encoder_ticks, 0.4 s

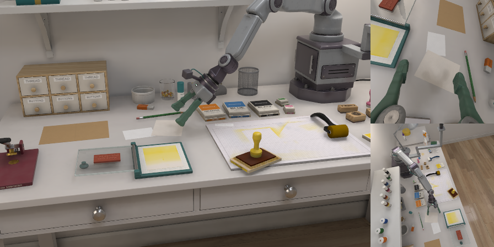R joints -29 79 61 -89 23 -69, 608 245 61, 70 -5 -71, -3 -100 4, 99. Camera 785 1388 525, -16 -91 -40, -98 18 -1
1713,2944,2746,1032,2312,1265,99

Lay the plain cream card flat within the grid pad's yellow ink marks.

1720,3015,2637,1070,2407,1315,99
